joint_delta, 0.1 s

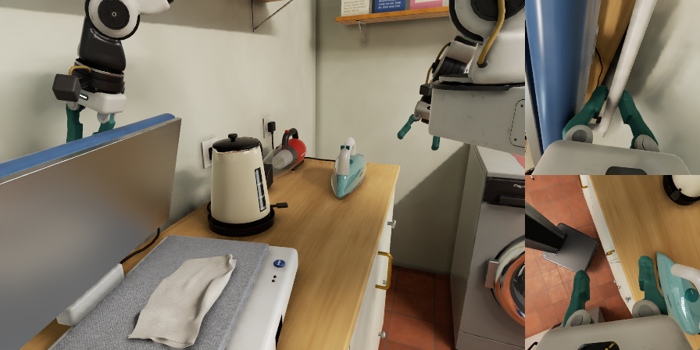R joints 8 44 18 119 -137 -31 -166, 370 -16 201, -14 54 -83, 76 59 25, 70. L joints 43 55 -42 77 -130 -41 50, 267 720 301, 13 37 -92, 52 77 38, 13. Torso joints 881. Camera -292 627 409, 90 -30 -32, -33 -94 -5

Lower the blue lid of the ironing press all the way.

R504497501504501500496500 L499426537618495570449498
